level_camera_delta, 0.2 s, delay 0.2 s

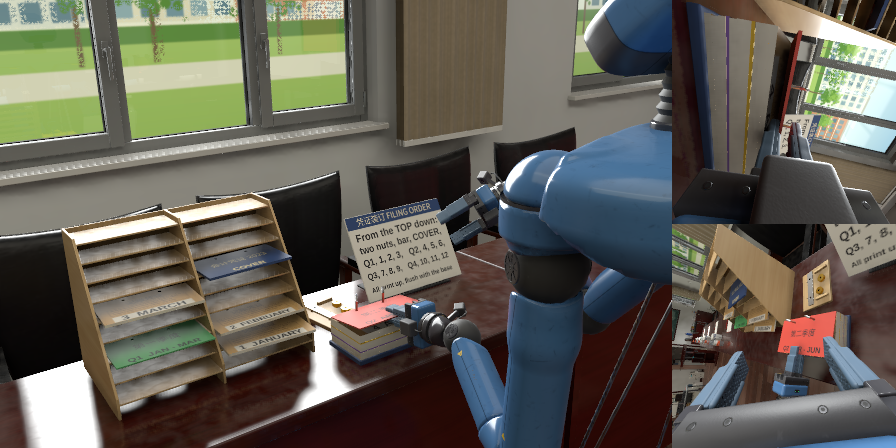R 250 478 1472, -86 51 0, 42 69 59, 94. L 111 656 1396, -55 13 82, -7 -99 11, 14. Base. Camera 1509, -1 30 95, 100 3 0

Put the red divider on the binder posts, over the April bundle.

R500500500 L509499487500500500499 B500500500
